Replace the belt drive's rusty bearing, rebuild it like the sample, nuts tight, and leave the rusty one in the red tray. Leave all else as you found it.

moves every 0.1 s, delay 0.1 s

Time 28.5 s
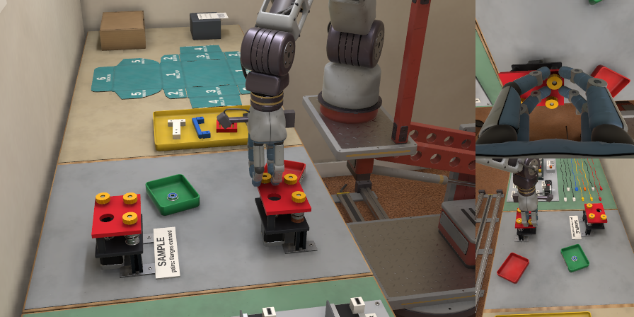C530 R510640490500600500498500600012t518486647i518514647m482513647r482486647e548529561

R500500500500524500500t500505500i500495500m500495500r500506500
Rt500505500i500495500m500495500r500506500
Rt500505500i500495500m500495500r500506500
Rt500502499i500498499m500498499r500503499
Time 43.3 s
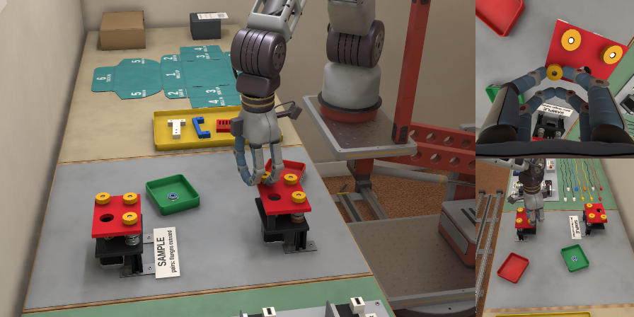C530 R507640487500600500554500416019t518482647i518518647m482506643r482495643e545531559

R507500495500446499500
R508500496500446499500
R508500498500445500500
R508500500500447500500
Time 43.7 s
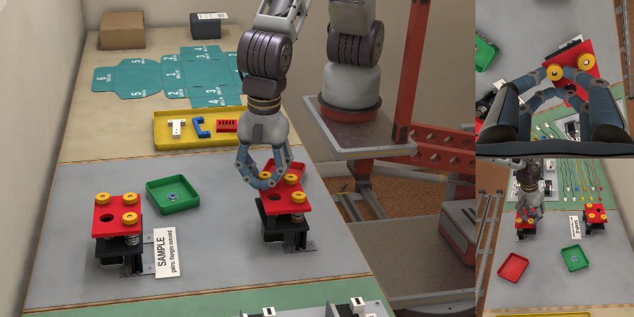C530 R510640485500600500598500480019t518483647i518518647m482506643r482495643e546531558

R507499501500454499500
R505498501500464499500
R503498501500479500500
hold
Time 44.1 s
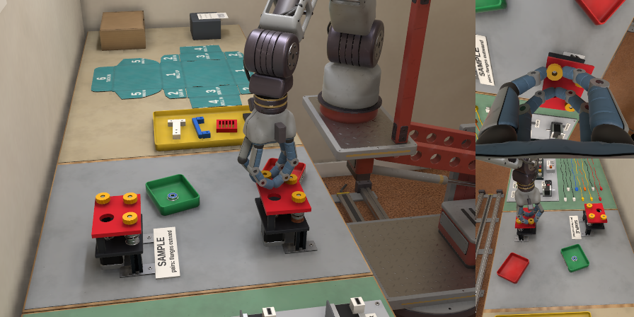C530 R512639486500600500591500540019t518483647i518518647m482506643r482495643e548530559

hold
R500500500500500500500
hold
R500499500
R500494500
R498490499500503500500
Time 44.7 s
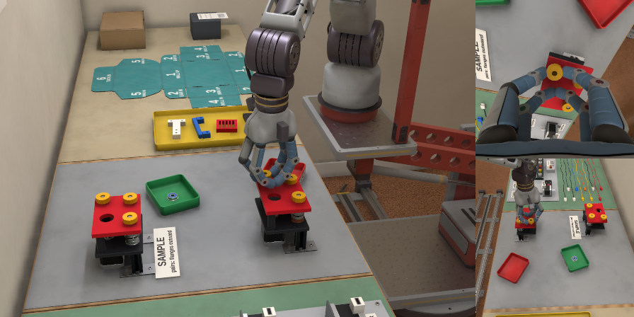C530 R512639486500600500590500543019t518483647i518518647m482506643r482495643e548530559

R489488497500514500500
R477489495500528500500
R469493494500541500500
R465498494500550500500
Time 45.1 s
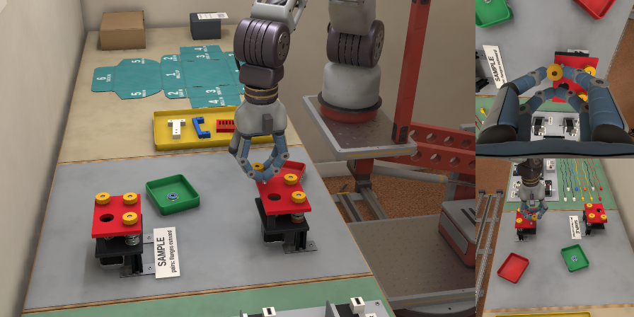C530 R506634484500600500599500516019t518483647i518518647m482506643r482495643e547530559

R466504496500554501500
R469508498500554501500
R475513501500554501500
R480518503500554501500
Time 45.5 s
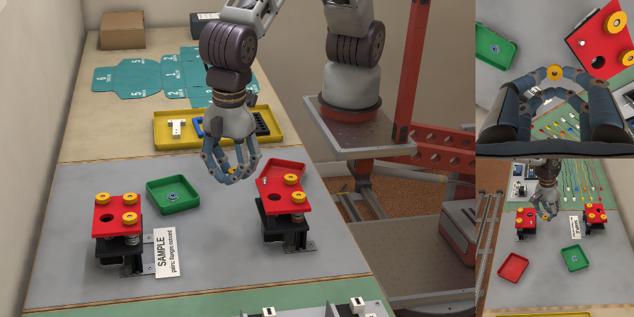C530 R492636483500600500581500442019t518483647i518518647m482506643r482495643e539535556

R486520504500554501500
R489522506500554500500
R493522507500554501500
R495524508500554501500
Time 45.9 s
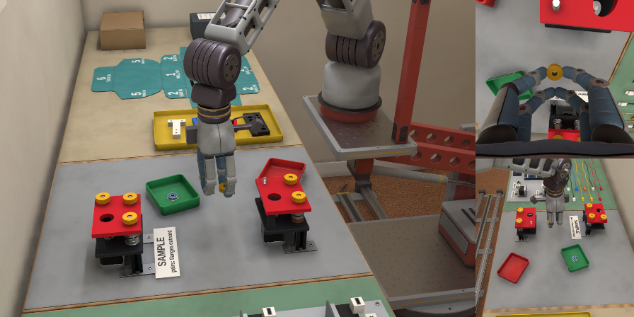C530 R486645485500600500515500401019t518483647i518518647m482506643r482495643e534539554

R499526507500554500500
R500527507500554500500
R503530506500550501500
R503531505500543501500
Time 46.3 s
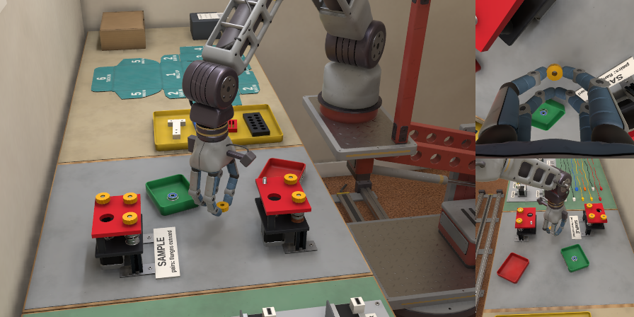C530 R486656488500600500441500419019t518483647i518518647m482506643r482495643e532542553

R503524503500527500500
R501515502
R500509500
R500506500t500512496i500483494m500493497r500508497
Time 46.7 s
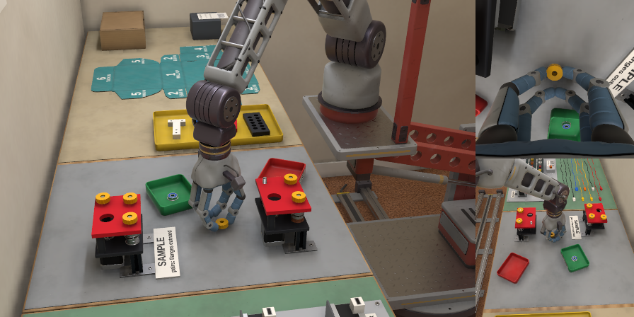C530 R486665489500600500418500442019t518483647i518518647m482506643r482495643e530545550

Rt500504499i500494498m500497499r500503499
Rt500499500i500501500m500501500r500499500
hold
Ri500501500m500501500
Rt500500499i500501500m500501500r500499500
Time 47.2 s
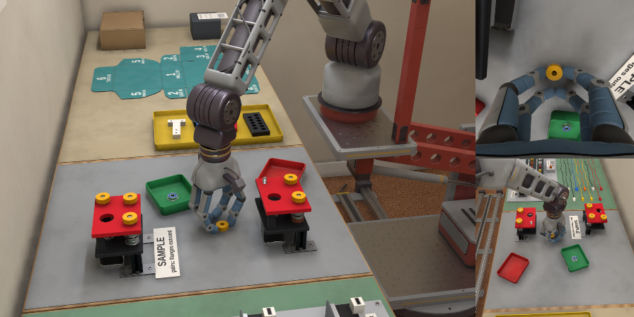C530 R486666489500600500419500442023t518480647i518519647m482507643r482493643e529546550

Rt500498500i500503500m500503500r500497500
Rt500495499i500506500m500509501r500491501
Rm500511502r500488502
Rt500498500i500503500m500510503r500489503
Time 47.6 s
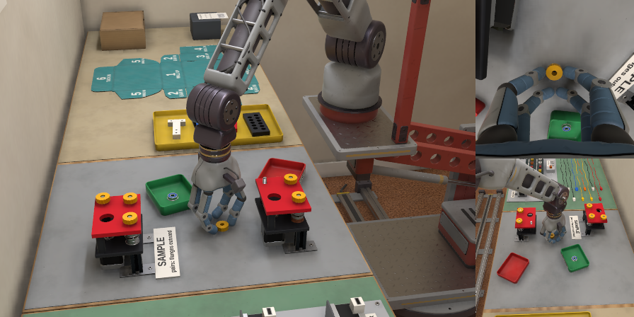C530 R486666489500600500419500442027t518478647i518521647m482511643r482490643e529546550

Rt500501500i500502500m500507502r500492502
hold
Ri500500499m500503501
Ri500499500
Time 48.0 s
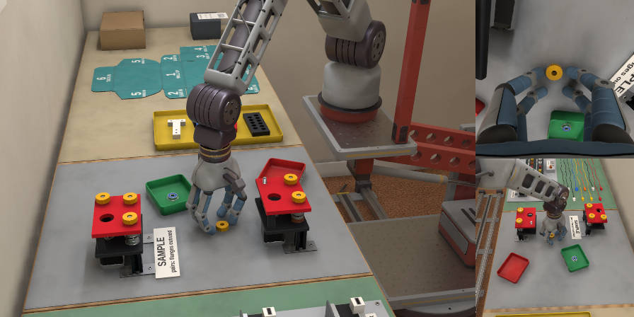C530 R486666489500600500419500442032t518477647i518525647m482521646r482479646e529546550

hold
Ri500498500
R500497500
R500493500
R500486500
R500479500500503500500
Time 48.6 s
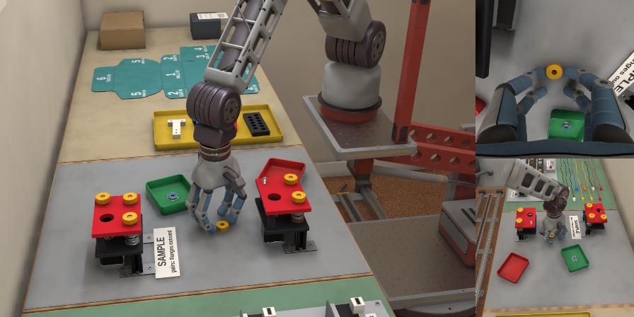C530 R486665489500600500419500442030t518477646i518523646m482522647r482478646e530545550

R503468501500517500500
R508460502501533500500
R513458503501543500500
R517462502500548501500
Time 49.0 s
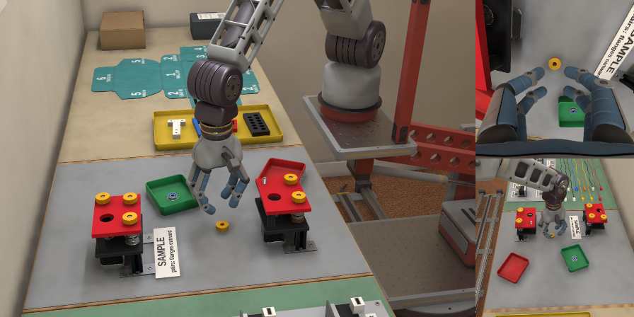C530 R488652490500600500407500463030t518477646i518523646m482522647r482478646e534539555

R522467501500550501500
R526472501500551500500
R530479500501551500500
R534484500501551500500
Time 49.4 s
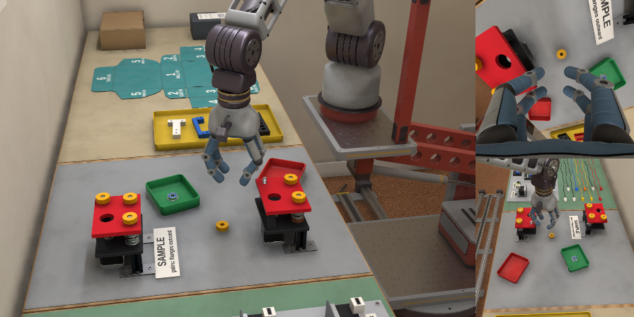C530 R497638490500600500406500534030t518477646i518523646m482522647r482478646e541531561

R537492499500551500500
R539497499500551501500
R540501498500550500500
R540504498500547500500
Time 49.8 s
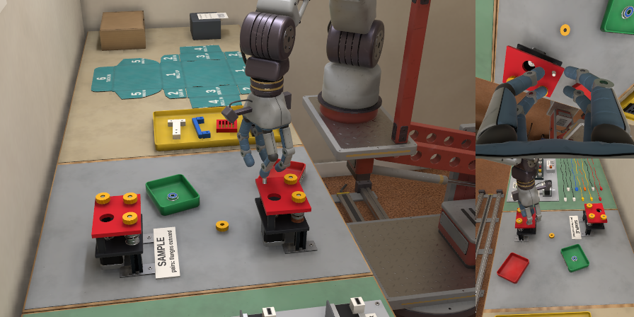C530 R512634490500600500454500589030t518477646i518523646m482522647r482478646e550526564

R533508498500538500500
R524513499500527500500
R512516500500514500500
R504515500t500501500i500499500m500498500r500501500
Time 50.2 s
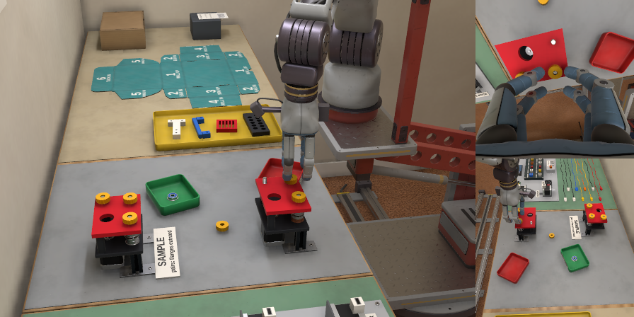C530 R526637489500600500508500600030t518477646i518523646m482522647r482478646e556525564

R500510500t500505500i500496500m500495500r500504500
hold
Rt500505500i500496500m500495500r500504500
Rt500499500i500496500m500495500r500504500
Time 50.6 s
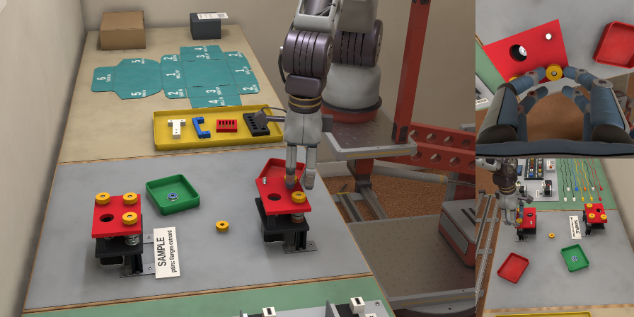C530 R527641489500600500512500599024t518480647i518520646m482519647r482481646e556526562

Ri500501500r500504501
Rt500510496i500488495m500488495r500511496
Rt500529486i500463480m500465479r500534480
Rt500542473i500448459m500452458r500548459
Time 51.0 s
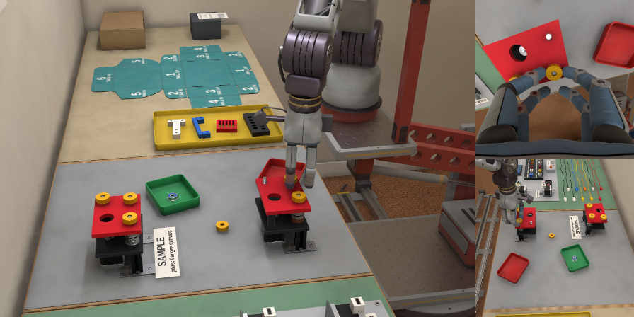C530 R527641489500600500512500599024t518479647i518519647m482514647r482485647e555526562

Rt500544468i500445451m500457457r500543458
Rt500543470i500446454m500459462r500542462
Rt500542471i500447455m500460464r500541464
Rt500542471i500446454m500459463r500542463
Rt500542470i500446453m500459462r500542462
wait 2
R500499501500495500500t500543470i500445452m500458461r500543461
R500499502500489500500
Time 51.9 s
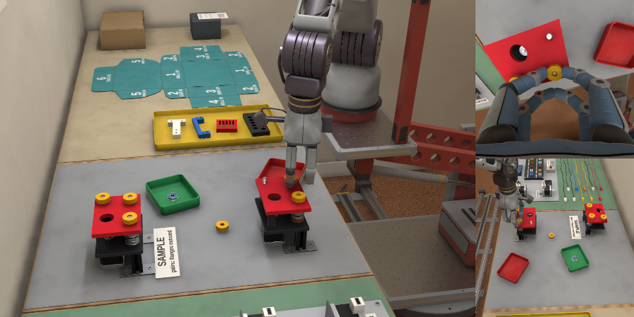C530 R527641489500600500512500599018t518483645i518517645m482503641r482494641e555526562

R500499503500483500500
R500499504500478500500
R499499505500470500500
R498499506500461500500
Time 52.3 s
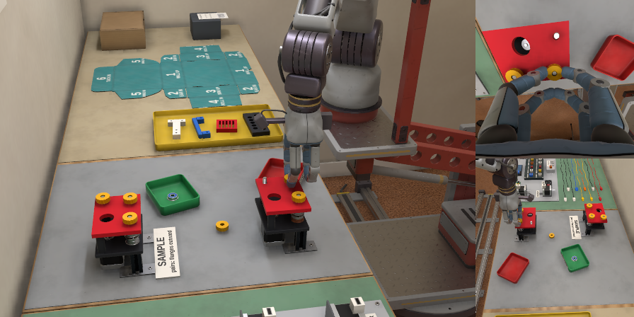C530 R528641490500600500489500599018t520483645i518517645m482503641r482495641e556525563

R496499507500451500500
R495499507500445499500
R494499506500449499500
R495499504500459500500
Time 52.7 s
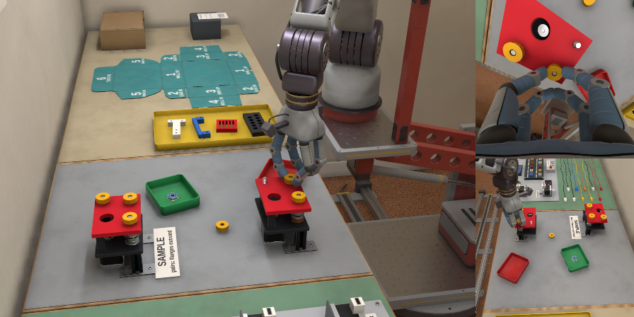C530 R526641493500600500429500571018t519483645i518517645m482503641r482495641e555525565

R497499503500476500500
R499499501500491500500
hold
R500499501
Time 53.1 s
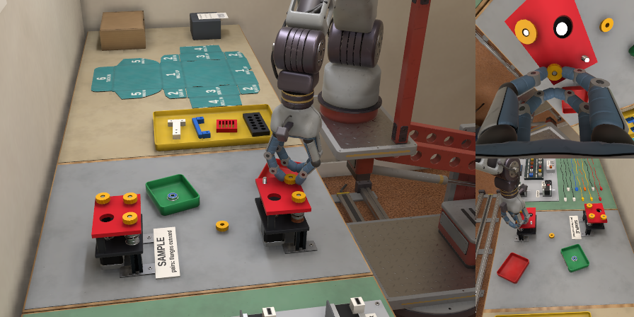C530 R525641494500600500408500538018t519483645i518517645m482503641r482495641e555524565

Rt500535479i500453467m500465472r500535473
R500499501500499500500t500513495i500481493m500486493r500514493
Rt500499500i500500501m500499500r500501500
R499499501500499500500m500500499r500500499
Rt500500499i500500499m500500499r500500499
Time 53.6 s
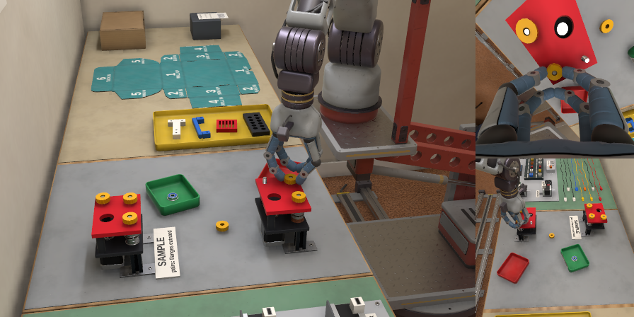C530 R525641494500600500407500537020t519482646i518518646m482504642r482493642e555524565

R500500500t500501499i500500499m500500499
R501500499500503500500t500499499i500503499m500501500r500499500
R501500496500516500500m500501500r500499500
R500500493500531501500t499499500
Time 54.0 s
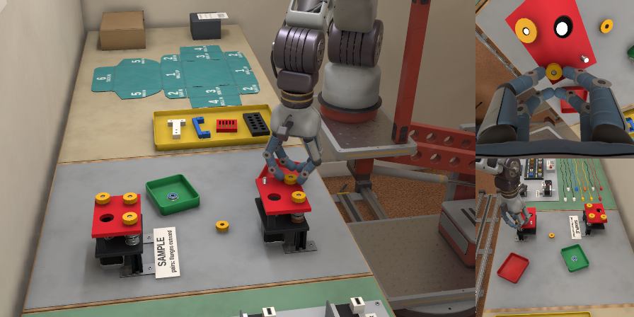C530 R525641494500600500407500536023t519480646i518519646m482506642r482492642e555524565

R497501490500545501500
R494501490500553500500t499499501i500501501m500508505r500493505
R495500494500556500500t500502501i500498501r500495505
R498499498500555501500t500503501m500505504r500497504
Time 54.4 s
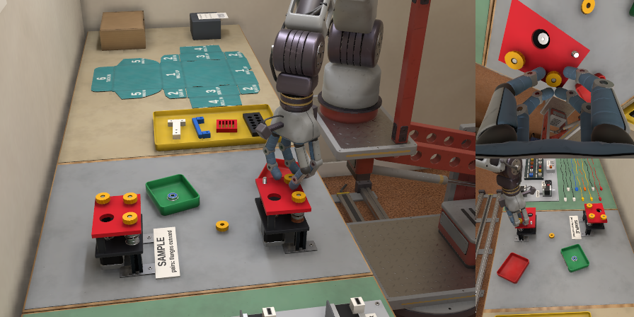C530 R524641491500600500436500577027t518479646i518521645m482507642r482491642e554526563

R500500500500548501500t500504500i500496500m500498501r500503501
R500500500500538501500t500505500i500496500m500496500r500505500
R500500500500522500500t500505500i500496500m500495500r500506500
R500500500500508500500t500504500i500496500m500495500r500505500
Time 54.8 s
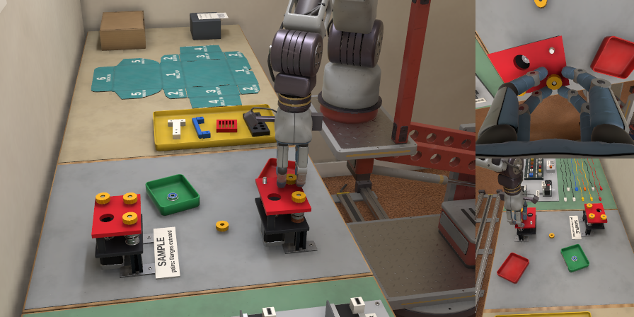C530 R523641490500600500511500599020t518482646i518518646m482511646r482488647e553526562

Rt500505500i500496500m500495500r500506499
Rt500505500i500496500m500495500r500505499
Ri500496500
R500500500t500505500i500496500
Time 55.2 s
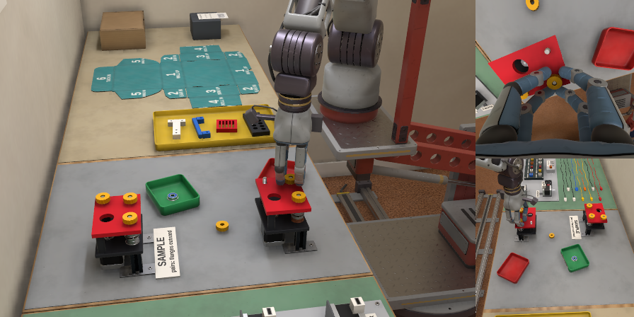C530 R523641490500600500518500598009t518489646i518514646m482507647r482492647e553526562

R500500500500498500500t500505500i500496500
R500500500500485500500t500505500i500496500
R500500500500469500500i500495500
R500500500500454499500i500495500
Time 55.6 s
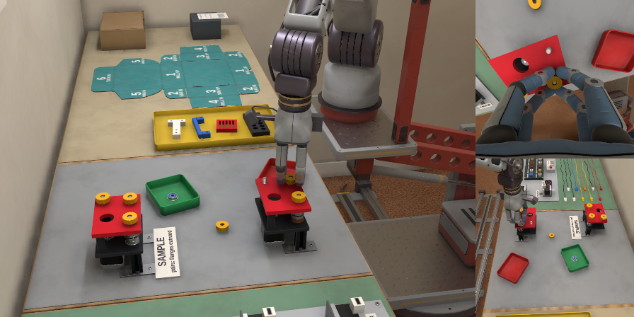C530 R523641490500600500509500600000t518494647i518509646m482506647r482492647e554526562

R500500500500445499500i500499500m500497499
R500500500500441499500t500508496i500490495m500488494r500513494
R500500500500440500500t500514493i500481490m500479489r500522489
R500500500500440500500t500517491i500476486m500474485r500527485
